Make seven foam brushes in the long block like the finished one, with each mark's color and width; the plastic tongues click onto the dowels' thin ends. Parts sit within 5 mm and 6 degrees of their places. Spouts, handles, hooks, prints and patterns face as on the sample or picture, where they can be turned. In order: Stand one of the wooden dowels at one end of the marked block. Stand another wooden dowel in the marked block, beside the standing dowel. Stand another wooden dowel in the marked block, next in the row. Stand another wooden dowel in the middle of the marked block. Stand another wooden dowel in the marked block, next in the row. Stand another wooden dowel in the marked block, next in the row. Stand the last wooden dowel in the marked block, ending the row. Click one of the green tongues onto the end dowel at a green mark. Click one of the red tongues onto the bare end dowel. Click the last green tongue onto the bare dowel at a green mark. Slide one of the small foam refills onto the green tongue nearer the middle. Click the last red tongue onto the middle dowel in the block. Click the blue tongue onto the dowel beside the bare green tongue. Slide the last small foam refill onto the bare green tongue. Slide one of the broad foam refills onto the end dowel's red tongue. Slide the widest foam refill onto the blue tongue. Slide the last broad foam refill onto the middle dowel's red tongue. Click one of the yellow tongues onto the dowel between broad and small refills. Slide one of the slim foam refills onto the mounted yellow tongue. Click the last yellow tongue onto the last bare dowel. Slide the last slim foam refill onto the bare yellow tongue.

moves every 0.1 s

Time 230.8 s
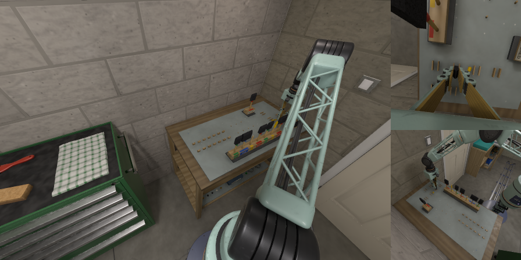C544 R674693483500600500454500589015e619547396

R487450485499517500500
R485446482499518501500
R485448482499519501500
R485448483498519502500
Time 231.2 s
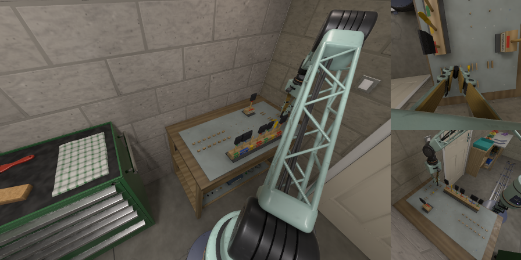C544 R669672477501600501478499598015e613525388

R484448483498519502500
R484449482498519502500
R483454480498518501500
R482460479498518501500
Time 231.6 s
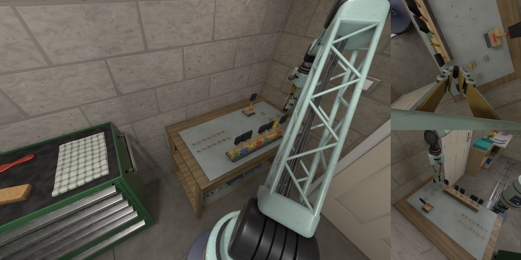C544 R662648468501600501510498600015e607507379

R479471477498519501500
R476480474498519502500
R474491471498518502500
R473501469498518501500
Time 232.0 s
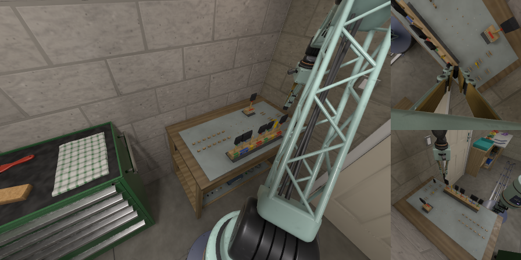C544 R652639457500600501537499593015e600493370

R474510470499519501500
R475518471499519501500
R481522477498518501500
R489522487498517501500
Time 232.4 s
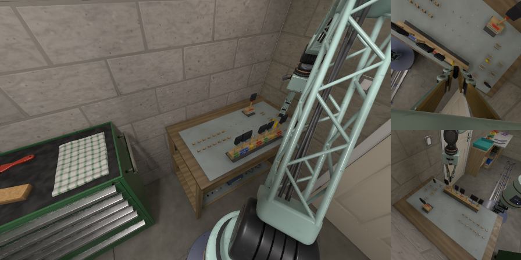C544 R642646445501600501561499579015e595486366

R495517495499514501500
R499512499500510501500
R500506500500506500500
hold
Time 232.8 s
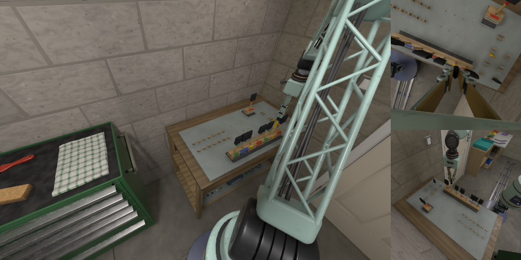C544 R641651444500600500573500568015e596488367

hold
hold
hold
hold
R500502500499500501500
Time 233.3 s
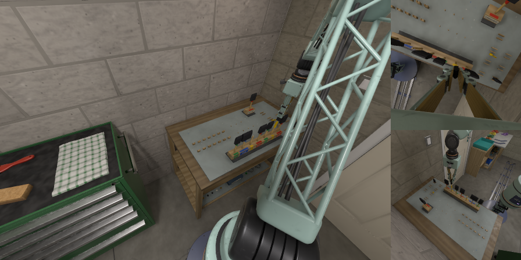C544 R641651444500600500573500568015e596488367

R500505500
R500507500499500501500
R500507500500498501500
R500506500500493500500
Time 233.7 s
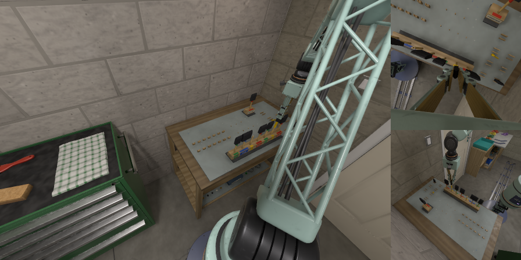C544 R641654444498600499572502569015e597490369

R500505500500488500500
R500504500500484500500
R501504500500482500500
R500504500500481500500
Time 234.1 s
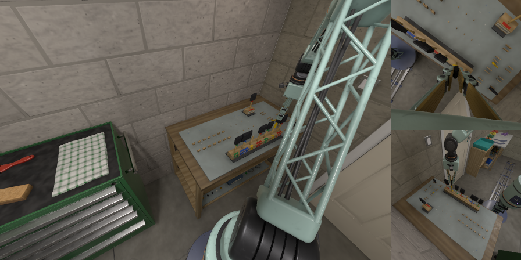C544 R641656444499600498552502585015e598492370

R500504500500481500500
R500504500500481500500
R500504500500481500500
R499504500500481500500
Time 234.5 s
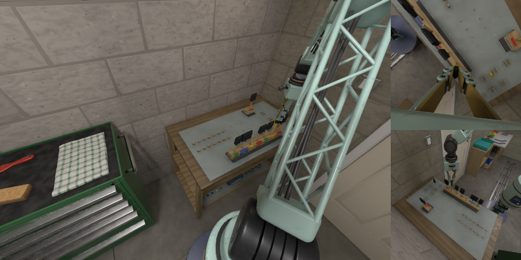C544 R641657444499600498526502597015e598492371

R500504500500481500500
R500504500500481500500
R500504500500481500500
R500505500500481500500
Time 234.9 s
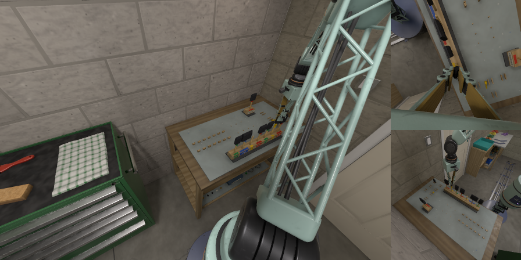C544 R641659444500600498498502600015e598493371

R500506500500481500500
R500506500500481500500
R500505500501481500500
R500505500501481500500
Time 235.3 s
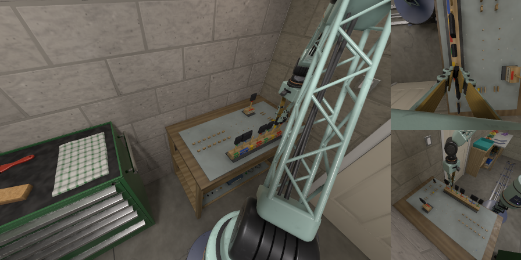C544 R641661444500600498469502595015e598494372

R500505500500481500500
R500506500500484500500
R500507500500487500500
R500509500500492500500
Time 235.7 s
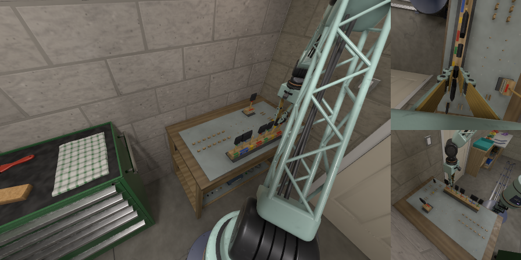C544 R641663444501600498449502586015e598495373

R500510500
hold
R499504500
R499502500
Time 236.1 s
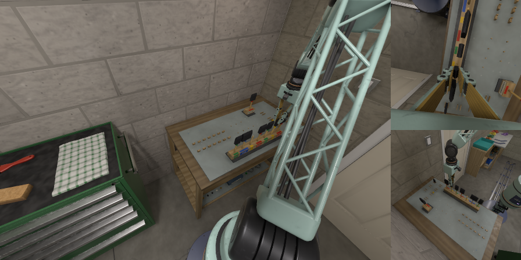C544 R641663444501600498448502585015e599495373

R500500500
R500499500
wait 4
R500499501
hold
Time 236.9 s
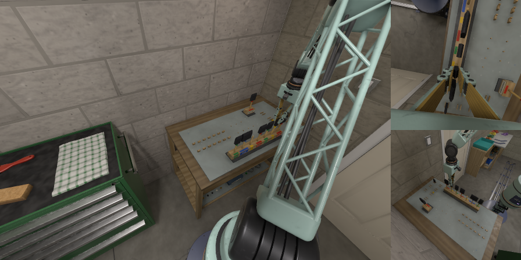C544 R641663444501600498448502586015e598495373

hold
hold
R500500500500500500512
hold
hold
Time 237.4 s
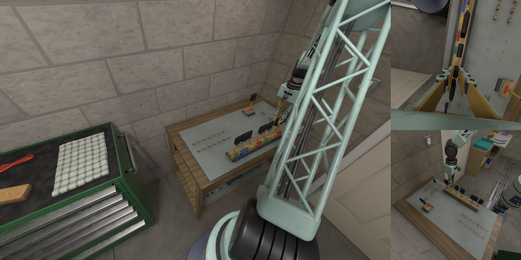C544 R641663444501600498448502586026e598495373

hold
hold
R500497500
R500493500
R500486500500502500500
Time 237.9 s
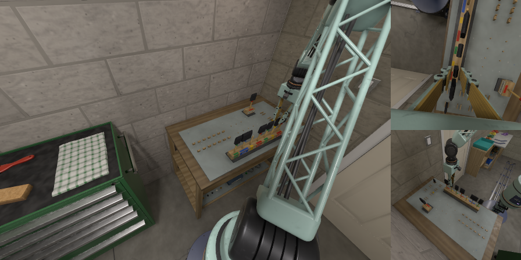C544 R641661444501600498448502586028e598494372

R500482500500506500500
R501481502500512500500
R504483506501517500500
R508485511501519500500
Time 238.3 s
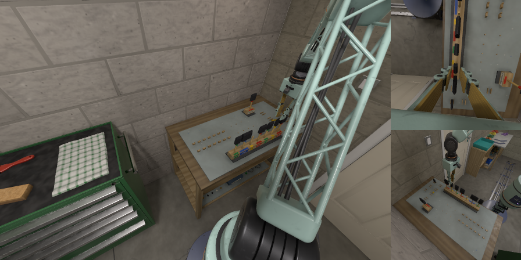C544 R641655445501600499460501591028e597491370

R511486515501519499500
R513489519502519499500
R513491520502520500500
R514492520502520500500
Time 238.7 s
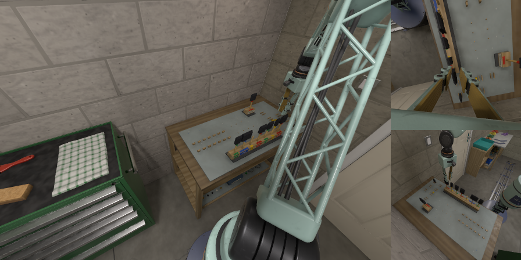C544 R646649451501600500487500599028e598492371

R513494521502519499500
R513496521502519499500
R514497521503520500500
R515499522503520500500
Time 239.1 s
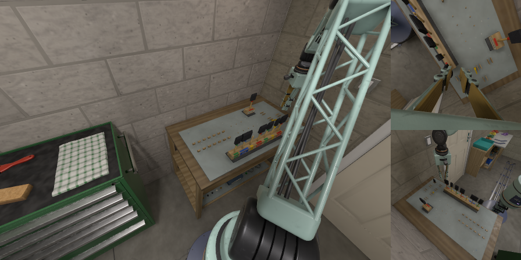C544 R651646460502600502517498599028e601497374

R515500522502519500500
R515501522502519500500
R515502521503519500500
R515500522504520499500
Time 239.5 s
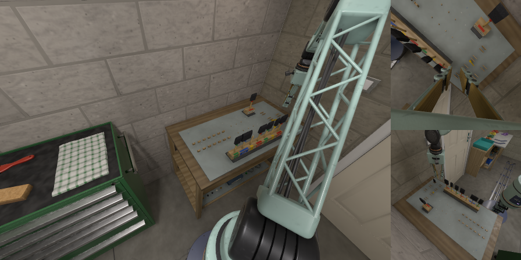C544 R658646471502600504548496588028e604505379

R514500523503520499500
R514501522503519500500
R515501522503519500500
R516500522504519500500
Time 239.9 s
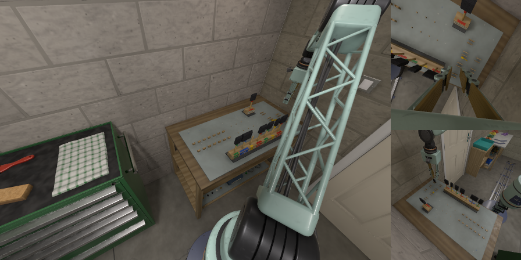C544 R665646480503600506572494569028e607513383

R515500523504519500500
R515501522504519500500
R514501522504519500500
R513503521504520501500
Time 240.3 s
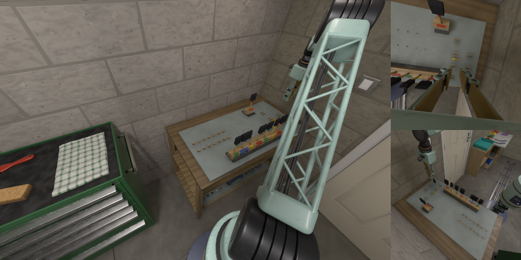C544 R671646490504600509589493546028e611521388

R512505518503520501500
R511509515502519501500
R508512513502519502500
R506516511502519502500
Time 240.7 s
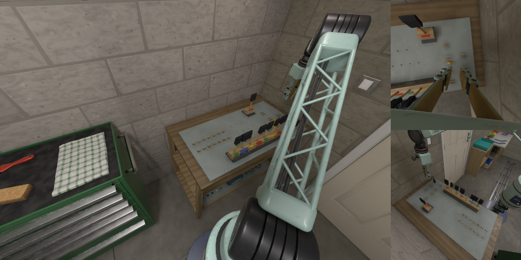C544 R676650496504599510598495518028e614531392

R505518508501519503500
R503521505500519503500
R502525502499519503500
R500526501498519503500
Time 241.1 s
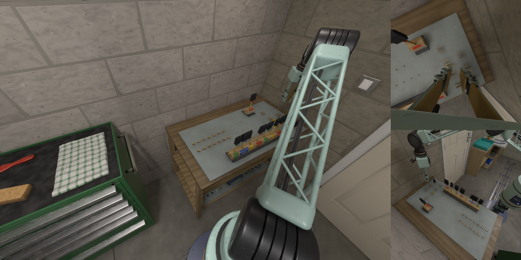C544 R677658499502600508599499489028e616541395

R500527500498519503500
R500527500498519503500
R500526500498519503500
R500526500498519503500
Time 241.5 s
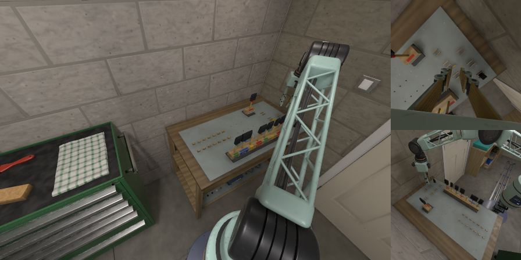C544 R677670499499600504592503461028e619553399

R499527499498519502500
R500527500497519502500
R500527500497519502500
R500528500498519502500
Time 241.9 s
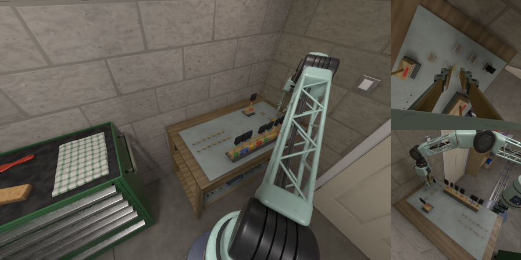C544 R677681498496600501577504436028e621565401

R500526500498520502500
R501525500498520501500
R500524500497519501500
R500518500498519501500
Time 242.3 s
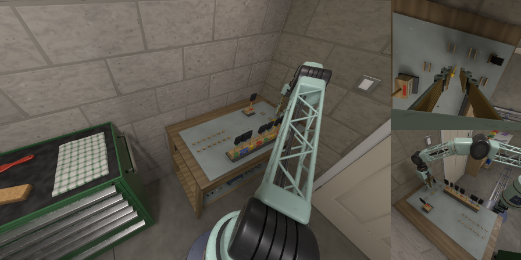C544 R677691498494600499557503418028e622577403

R500517500498518501500
R500510499498514501500
R500507500499509500500
R501503501500505500500
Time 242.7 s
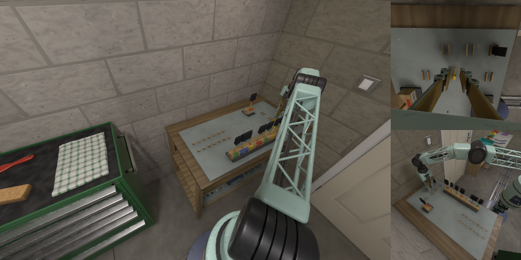C544 R677697498492600497536500407028e623584403

R500501500
hold
hold
hold
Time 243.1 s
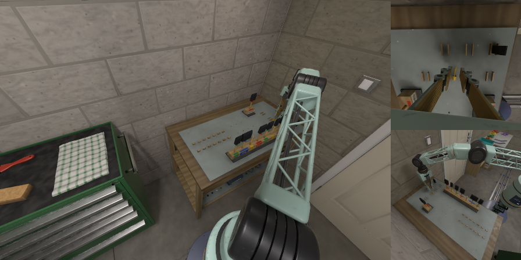C544 R677697498492600498534501406028e623584404

hold
R500504500500500500489
R500509500
R500515501
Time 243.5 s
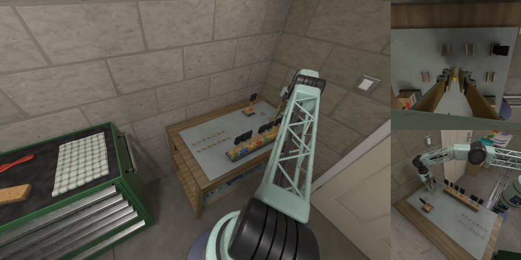C544 R677700498492600497534500406017e623585404

R500517501
R500516500
R500510500
R500506500
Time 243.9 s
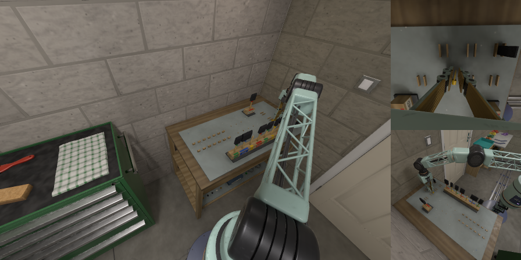C544 R677705499492600497534500406017e623591404

R500504500
hold
hold
hold
hold
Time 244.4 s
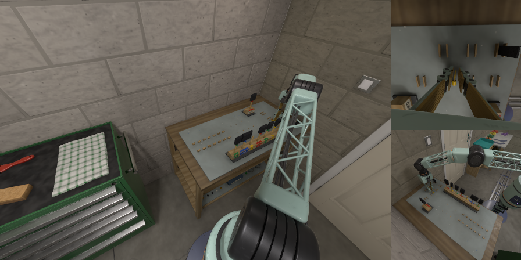C544 R677706499492600498534500406017e623591404

R500500500500500500483
hold
hold
hold
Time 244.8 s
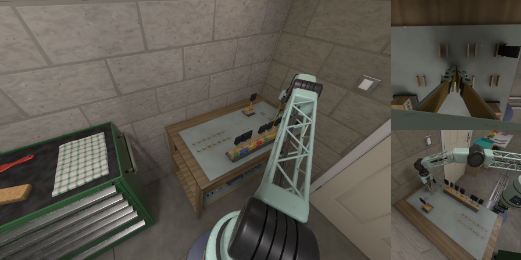C544 R677706499492600498534500406001e623591404

hold
hold
R500496500
R500490500
R500478500
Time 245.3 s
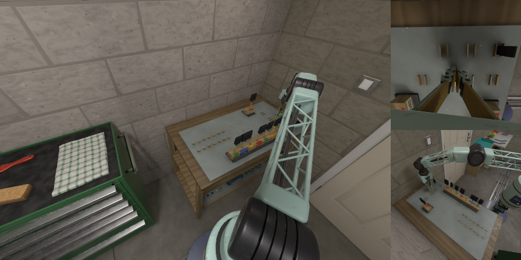C544 R677703499492600498534501406001e623589404

R499466499
R497459497499501498500
R493459493499502496500
R489464490498503495500
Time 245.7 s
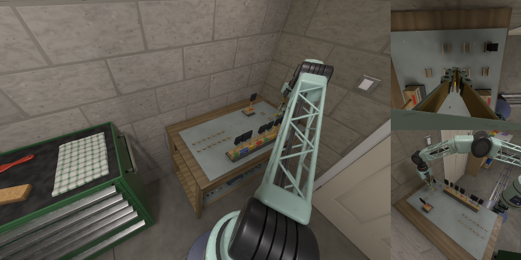C544 R675687497496600498532500405001e621571402

R484467487497504493500
R481472484496505491500
R478473480496506489500
R475470477495507487500
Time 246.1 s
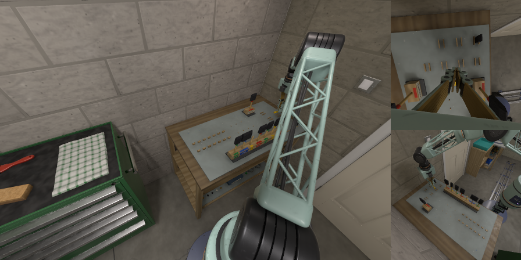C544 R668677491507600496525494403001e611544400

R471467475494507485500
R469466473494508484500
R468466472494509484500
R467466471493510484500
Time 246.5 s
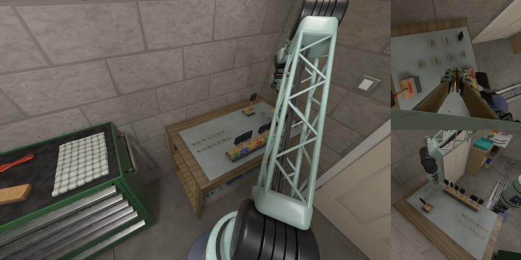C544 R656663479527596490511486402001e593520396

R467468471493510484500
R466471470493510483500
R465474469493510483500
R464479468493510483500
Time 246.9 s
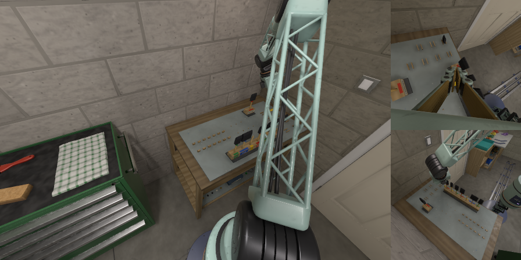C544 R639649465549584478492480402001e575506393

R463484467493511484500
R461490466493511484500
R460494466493511483500
R459497465493511483500
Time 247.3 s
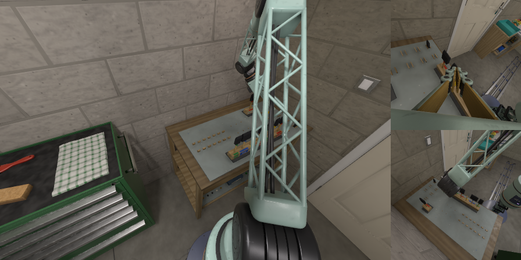C544 R625645452562572467476478406001e558503394

R459499464493511483500
R459500464494511483500
R458501464494511483500
R458501464494511484500
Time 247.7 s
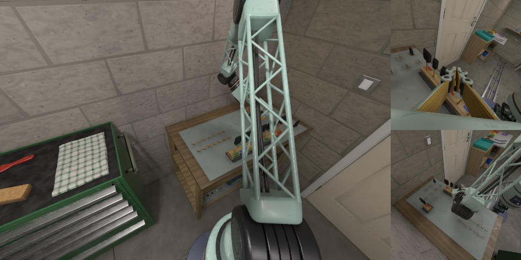C544 R605644434573551454457481412001e543508399

R461504466494512484500
R467511471494512483500
R475520480494512483500
R485531488494511483500
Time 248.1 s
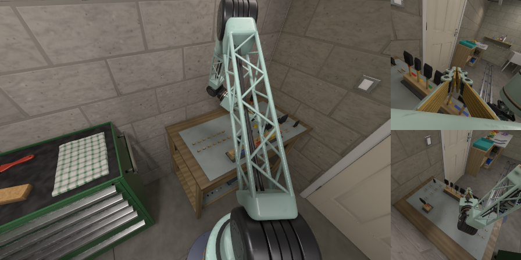C544 R593648424574533442443487419001e532522408

R493537494495510484500
R498534498495509484500
R500526499496508485500
R501517499497506489500
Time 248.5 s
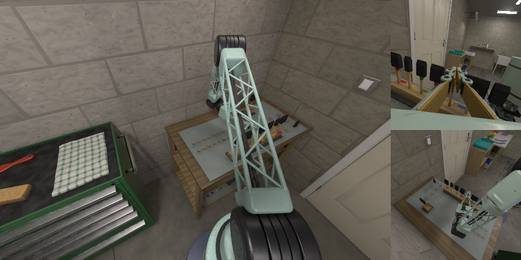C544 R591661422570512430430496429001e533550420

R500510500498503493500
R500504500500501497500
R500502500500500499500
R500500500
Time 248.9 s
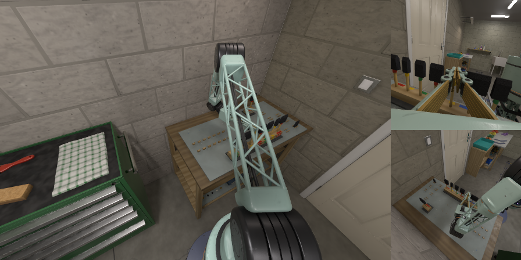C544 R591664422569506428427500431001e534557423

hold
hold
hold
R500503500
R501506500
